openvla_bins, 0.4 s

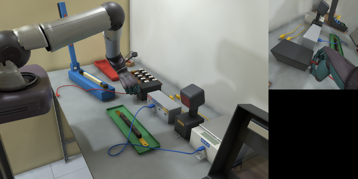R 13 25 1160, 28 79 55, 43 41 -81, 0, tips 17 37 106, 19 57 108, 7 45 63, -10 44 56, -22 42 51. Base. Camera 583, 0 -89 -46

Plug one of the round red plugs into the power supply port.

128 129 129 128 128 128 22 125 105 141 123 150 141 128 127 130 128 127 130 128 127 129 128 128 128
